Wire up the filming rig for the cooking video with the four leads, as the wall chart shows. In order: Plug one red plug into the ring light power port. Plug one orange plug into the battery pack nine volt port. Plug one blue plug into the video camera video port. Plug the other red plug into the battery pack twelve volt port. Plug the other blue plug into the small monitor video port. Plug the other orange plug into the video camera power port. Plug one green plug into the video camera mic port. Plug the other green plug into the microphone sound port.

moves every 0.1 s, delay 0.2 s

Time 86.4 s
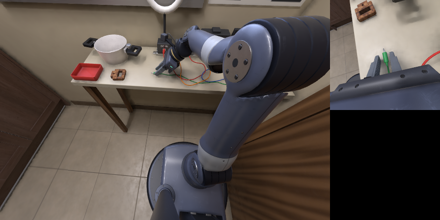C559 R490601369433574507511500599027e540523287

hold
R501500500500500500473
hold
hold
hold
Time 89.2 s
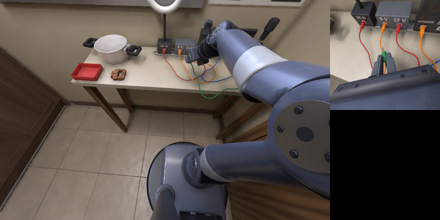C559 R532586376474575561592501538011e543519257

R552505522500518500500
R544507521500517500500
R533509520500515499500
R518511517500511499500
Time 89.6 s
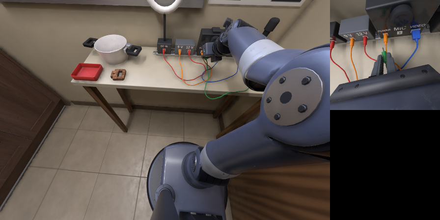C559 R555588385492575566599501512011e545519266

R507512514500508500500
R501508508501505500500
R500503503
hold
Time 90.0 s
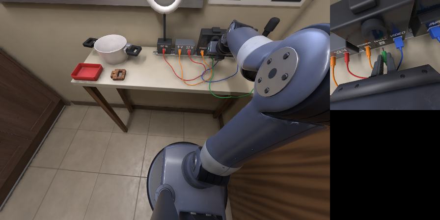C559 R564592392503575566600500495011e546521275

hold
R500499503499501500500
R500498506498501500500
R501499507
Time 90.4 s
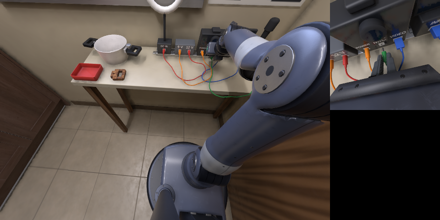C559 R564593394505575566600500492011e546521276

R501499507
R501499508
R501500510
R501500512
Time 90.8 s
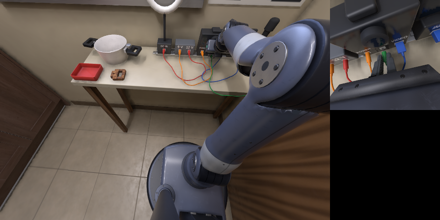C559 R564593397506576565600500491011e547521279

R501500512
R501500511
hold
hold
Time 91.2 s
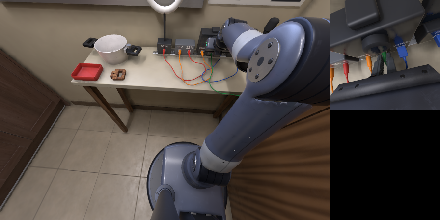C559 R564593400506577564600500491011e547522283

R500500502
R500500498
hold
R500499498
hold
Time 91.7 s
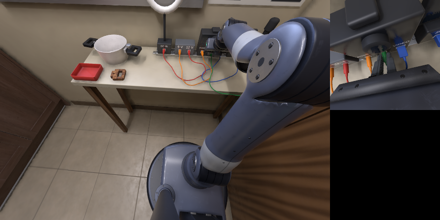C559 R564593400506576565600500491011e547522281

hold
R500499499500500500513
hold
hold
hold
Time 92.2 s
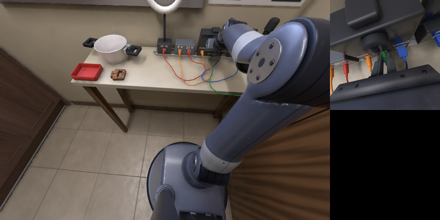C559 R564593400506576565600500491012e547522281

hold
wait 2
R500493494
R502486487500501500503
R511484481500506500500
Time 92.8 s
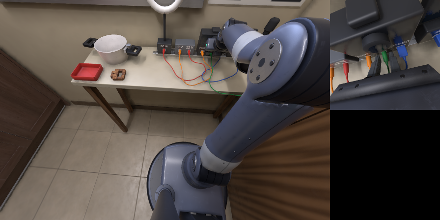C559 R564593399506576565600500491024e547522281

R521488478500511500500
R528492478500515500500
R532494477501517500500
R533496478501517499500
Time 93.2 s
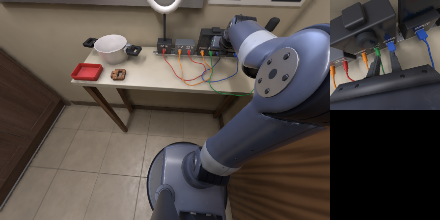C559 R571587391513576564598500480027e546520274

R533497477500518499500
R533497477500518500500
R533498477500517500500
R533499477500517499500
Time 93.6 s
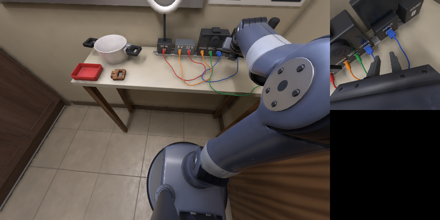C559 R585585382530575559589500455027e545520268

R533500477500518499500
R533501476500518500500
R533502476500518500500
R534503475500517499500
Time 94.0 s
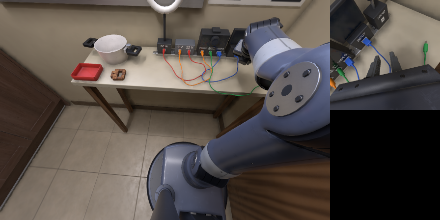C559 R600585372545574549574500433027e545519265

R535506474500517499500
R536510474500516500500
R534513475500513500500
R527512480500509499500
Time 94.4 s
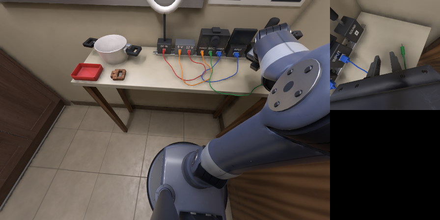C559 R615587361556574537555500416027e546519265

R518508486500506499500
R509504493
R502501498500501500500
hold
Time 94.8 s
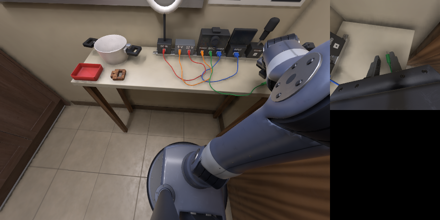C559 R626592353561574530544500410027e548520267

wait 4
R500499501
hold
hold
hold
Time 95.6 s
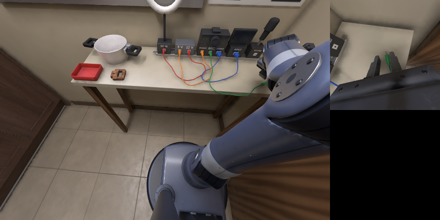C559 R626592353561574529543500410027e548520267

R501508499500501500497
R502515499
R502516500
R501516499
R500515499
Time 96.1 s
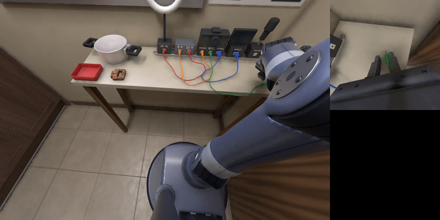C559 R626595354561574529543500410024e549520269

R500512499
R500507500
R500502500
hold
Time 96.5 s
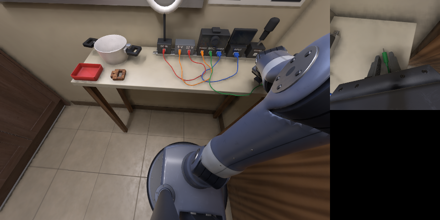C559 R626601353561574529543500410024e550520271

R500500500500500500476
hold
hold
hold
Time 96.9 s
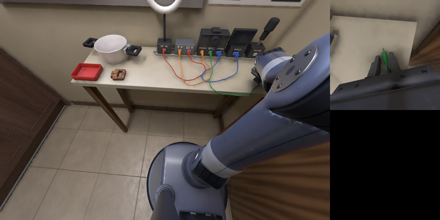C559 R626602353561574529542500409020e550520271

hold
hold
R500490501500498500500
R500482502500494500500
R500481507500489500500
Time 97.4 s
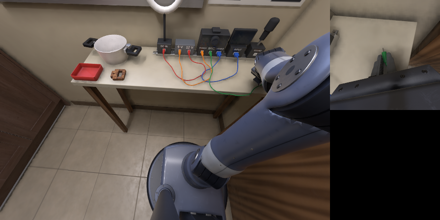C559 R626602353561574529542500409012e550520271

R500486512500485500500
R500490516500482500500
R500493517501482500500
R500495518501482500500
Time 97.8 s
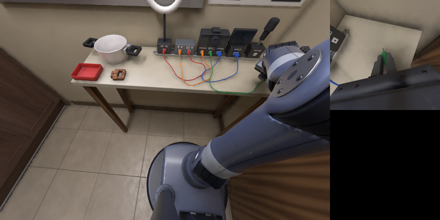C559 R626595357556574537556500417012e549520268

R500497518500482500500
R500497519500482500500
R500497520500482499500
R499498523500482499500
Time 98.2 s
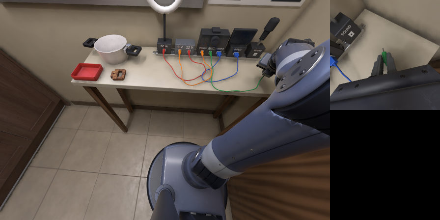C559 R626593363545574550574500433012e551520270

R499499524500482500500
R500499524500482500500
R500499525500482500500
R499500525500482500500
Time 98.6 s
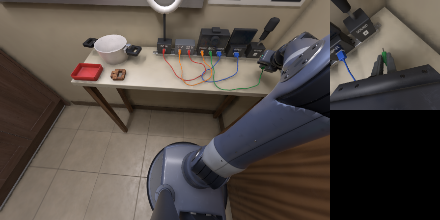C559 R625592374528574561591500458012e557522276

R499501525501483500500
R500502522501487500500
R500503518500491500500
R500502511500495500500
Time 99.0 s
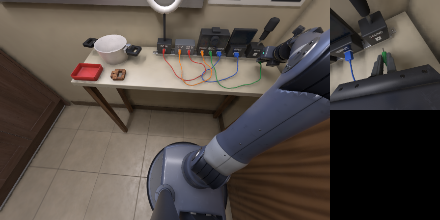C559 R625592385511574566599500484012e564525284

R500500503
hold
hold
hold
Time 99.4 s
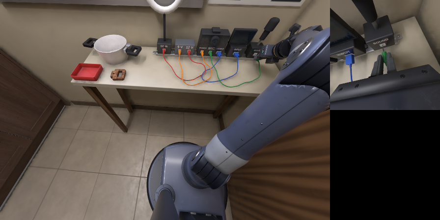C559 R625593390505574567600500492012e568527288

hold
R501499503
R502499506499499500500
R501500507
R500500506
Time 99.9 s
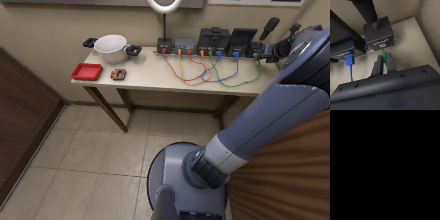C559 R625593391505574567600500492012e568528289

R500499507
R500499510
R501499512
R501499513
